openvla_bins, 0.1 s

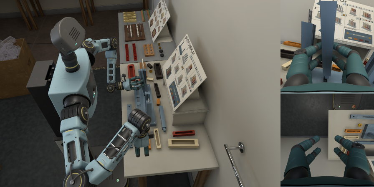R 6 248 956, 4 68 73, -9 -73 68, 36, tips 19 -26 131, 19 26 131, -19 26 131, -19 -26 131. L 14 -82 1483, 98 -20 -5, 8 58 -81, 14, tips 19 15 130, 19 -15 130, -19 -15 130, -19 15 130. Base. Camera 1180, -4 -68 -73

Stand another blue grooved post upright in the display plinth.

128 128 128 128 128 128 83 128 128 128 128 128 128 128 128 128 128 128 128 128 130 130 128 129 129 0 128 128 128 128 128 128 128 128 128 128 128 128 128 128 128
